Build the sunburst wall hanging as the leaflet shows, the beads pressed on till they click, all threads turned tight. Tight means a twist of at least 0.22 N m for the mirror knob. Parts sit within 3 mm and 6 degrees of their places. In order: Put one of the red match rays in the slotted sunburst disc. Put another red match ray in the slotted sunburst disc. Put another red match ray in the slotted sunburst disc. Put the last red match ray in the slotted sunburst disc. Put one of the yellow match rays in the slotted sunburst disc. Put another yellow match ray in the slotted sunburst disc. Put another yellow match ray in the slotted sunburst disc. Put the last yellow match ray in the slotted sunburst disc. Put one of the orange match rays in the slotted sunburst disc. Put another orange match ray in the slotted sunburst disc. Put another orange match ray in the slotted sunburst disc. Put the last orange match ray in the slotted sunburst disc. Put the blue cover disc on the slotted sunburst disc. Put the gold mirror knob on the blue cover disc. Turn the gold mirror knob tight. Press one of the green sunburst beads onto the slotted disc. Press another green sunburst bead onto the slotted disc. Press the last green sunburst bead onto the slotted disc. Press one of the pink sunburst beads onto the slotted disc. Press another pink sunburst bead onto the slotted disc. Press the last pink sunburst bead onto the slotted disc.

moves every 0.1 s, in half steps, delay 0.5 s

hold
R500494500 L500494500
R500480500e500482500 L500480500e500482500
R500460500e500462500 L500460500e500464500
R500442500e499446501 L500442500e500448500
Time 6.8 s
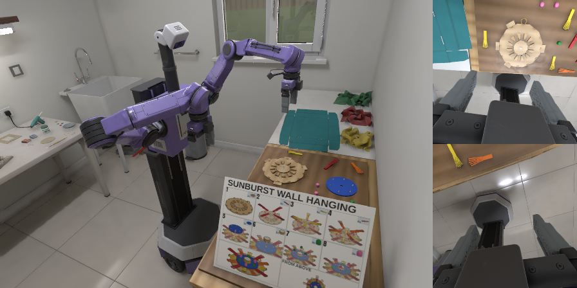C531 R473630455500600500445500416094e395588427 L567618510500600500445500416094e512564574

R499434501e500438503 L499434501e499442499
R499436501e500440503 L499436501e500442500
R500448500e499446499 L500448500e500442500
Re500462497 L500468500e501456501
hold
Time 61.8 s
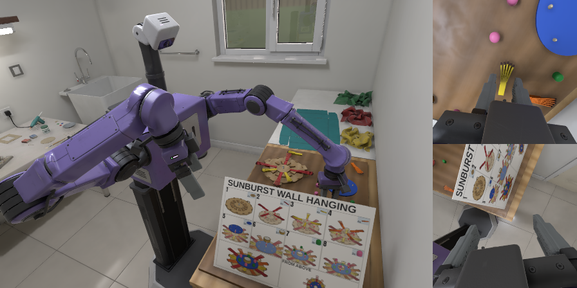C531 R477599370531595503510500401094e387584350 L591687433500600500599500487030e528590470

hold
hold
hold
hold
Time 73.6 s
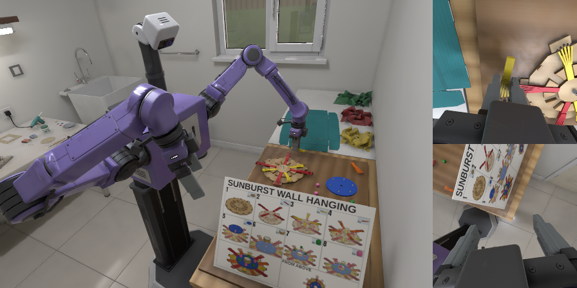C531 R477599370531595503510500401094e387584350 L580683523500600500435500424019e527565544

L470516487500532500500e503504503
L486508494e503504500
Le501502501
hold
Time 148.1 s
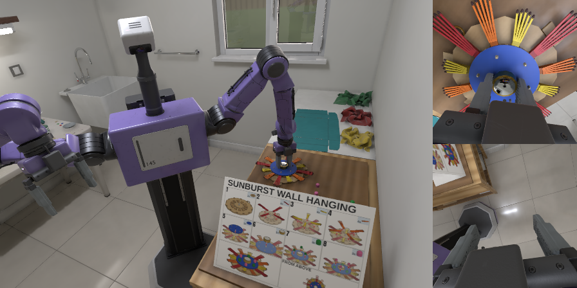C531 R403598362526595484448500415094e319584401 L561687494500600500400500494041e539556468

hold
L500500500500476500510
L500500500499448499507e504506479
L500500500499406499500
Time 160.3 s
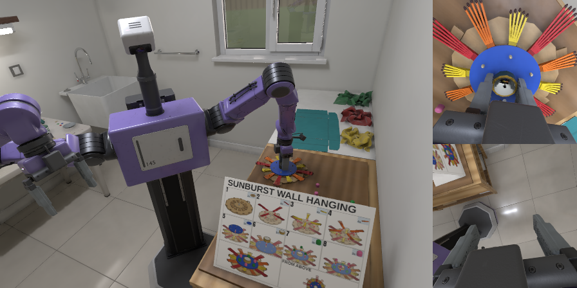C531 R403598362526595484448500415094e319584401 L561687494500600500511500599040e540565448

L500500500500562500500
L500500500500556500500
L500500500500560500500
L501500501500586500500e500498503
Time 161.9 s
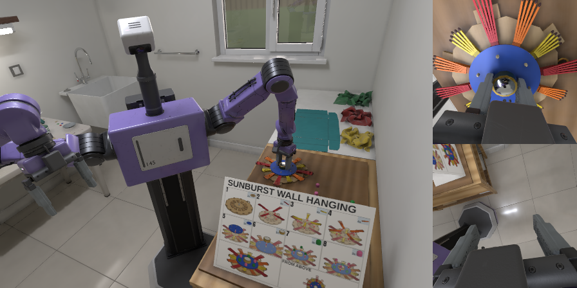C531 R403599362526595484448500415094e319584401 L561688494500600500554500416040e540563453

L501500501500618500500
L501500501500644500500
L501500501500658500500e497486525
L501500501500662500500
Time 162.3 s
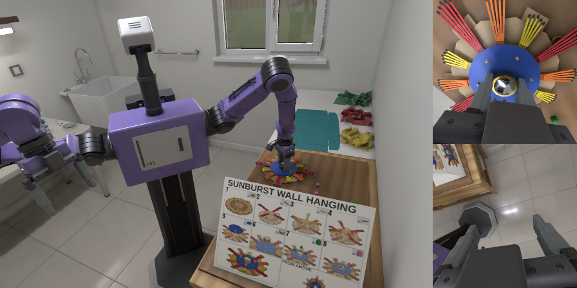C531 R403599362526595484448500415094e319584401 L561688494500600500524500403040e540562454

L500500500500664500500
L500500500500664500500e496484538
L500500500500662500500
L500500500500642500500
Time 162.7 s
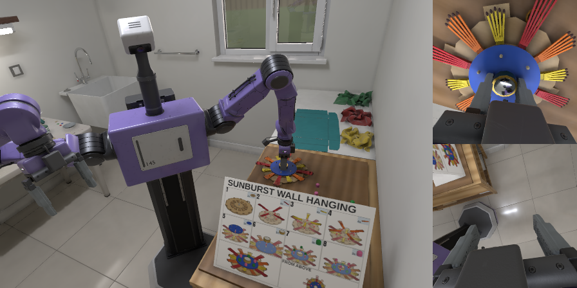C531 R403599362526595484448500415094e319584401 L561688494500600500458500409040e540560457

L500500500500614500500
L500500500500492500500
hold
hold
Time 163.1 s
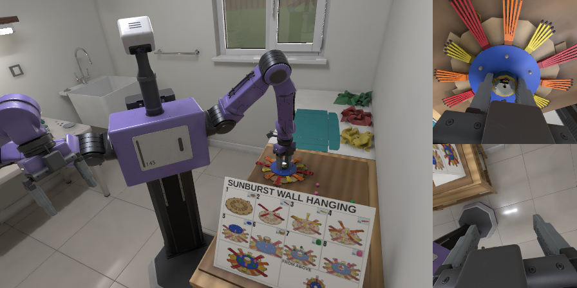C531 R403598362526595484448500415094e319584401 L561688494500600500404500473040e540558462

hold
hold
L500500500500522500500
L500500500500548500500e499496510
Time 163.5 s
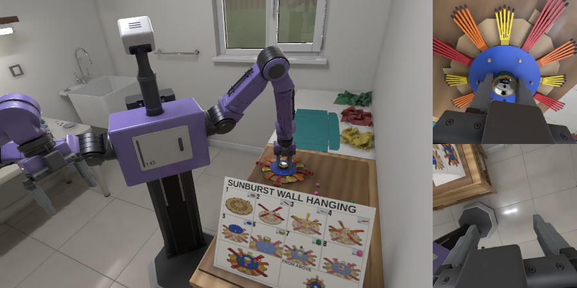C531 R403598362526595484448500415094e319584401 L561688494500600500400500499040e539557465

L500500500500566500500
L500500500500568500500
L500500500500552500500
hold
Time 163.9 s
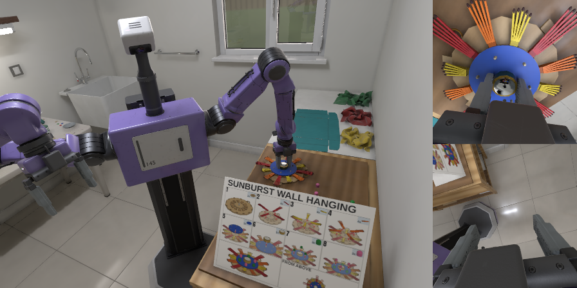C531 R403598362526595484448500415094e319584401 L561688494500600500401500490040e540557464

hold
hold
hold
hold
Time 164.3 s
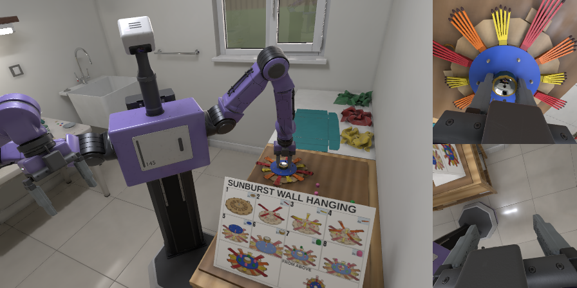C531 R403598362526595484448500415094e319584401 L561688494500600500403500523040e539556467

L501500501500482500510
L501500501500460500508
L500500500500426500500
L500498500500400500500e504514462
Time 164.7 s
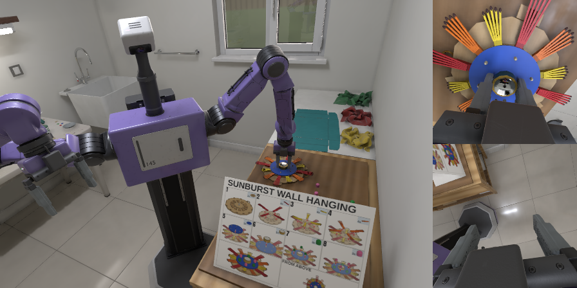C531 R403598362526595484448500415094e319584401 L561688494500600500404500529040e539556468

L500498500500384500500
L500500500500378500500
L500500500500392500500
L500500500500412500460e503512475
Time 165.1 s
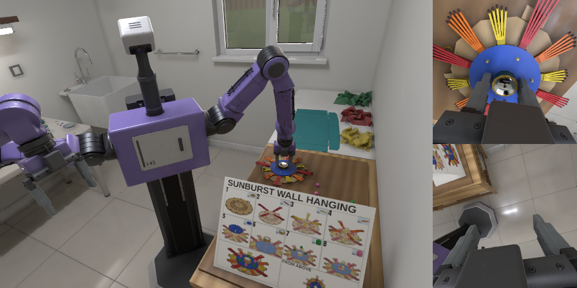C531 R403598362526595484448500415094e319584401 L561688495500600500402500518048e539556467

L500500500500442500460
L500500500500466500460
L501500501500484500490
L501500501500492500490
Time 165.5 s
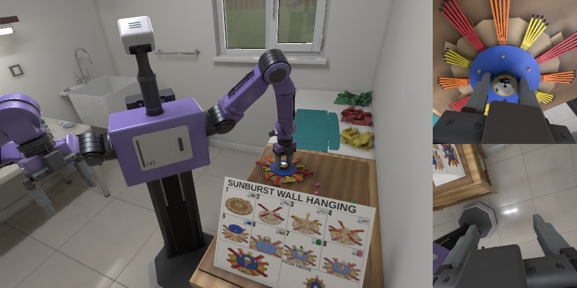C531 R403598362526595484448500415094e319584401 L561688494500600500411500454048e540559461

L501500501500496500490
hold
hold
hold
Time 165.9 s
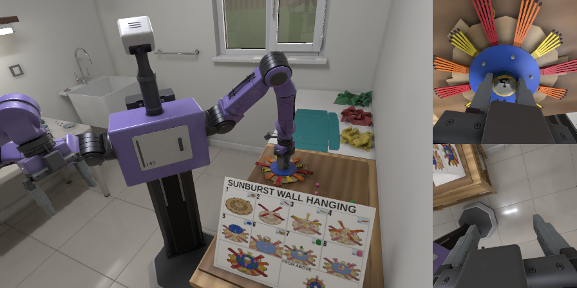C531 R403599362526595484448500415094e319584401 L561688494500600500426500433041e540560458

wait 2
L501500501500510500500
L501500501500520500500
L501500501500528500500
L501500501500530500500
L501500501500524500500
hold
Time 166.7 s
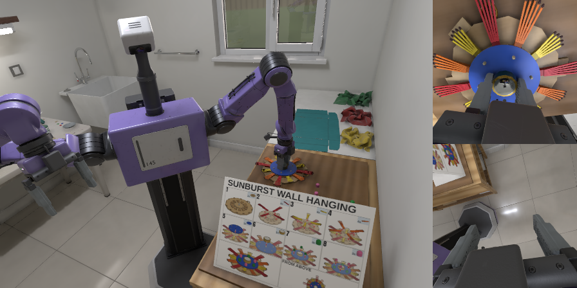C531 R403599362526595484448500415094e319584401 L561688494500600500427500432041e540560458

hold
hold
hold
L501500501500502500510
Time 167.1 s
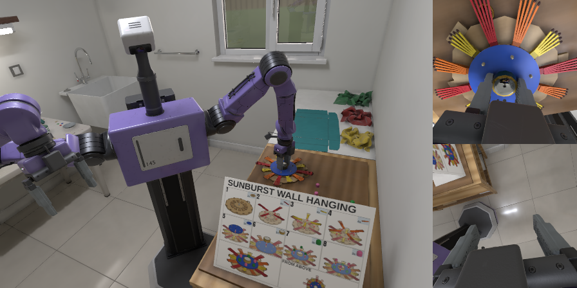C531 R403598362526595484448500415094e319584401 L561688495500600500419500441041e540559460

L501500501500502500507
hold
L500498500
hold
